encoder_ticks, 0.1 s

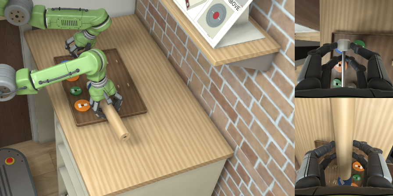R joints 13 -22 56 77 141 117 -54, 500 -291 105, 26 -5 -96, -96 -5 -26, 38, tips 18 -26 146, 18 27 146, -18 27 146, -18 -26 146. L joints -23 18 37 38 93 161 -56, 489 90 83, -29 38 -88, 95 2 -30, 26, tips 19 21 146, 18 -22 146, -18 -4 144, -18 2 145. Torso joints 823. Base. Camera 55 -1283 1272, 37 60 -71, 90 -41 12
2194,1799,2685,2921,3655,3378,1429,38,18,-26,146,18,27,146,-18,27,146,-18,-26,146,1788,2256,2473,2479,3104,3884,1415,26,19,21,146,18,-22,146,-18,-4,144,-18,2,145,823,0,0,2048

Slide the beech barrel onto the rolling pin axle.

2189,1800,2684,2921,3653,3377,1434,23,19,0,136,18,-10,130,-18,-10,128,-18,9,131,1789,2253,2476,2480,3105,3885,1413,12,19,-3,136,17,14,128,-18,25,125,-18,-27,123,823,0,0,2048
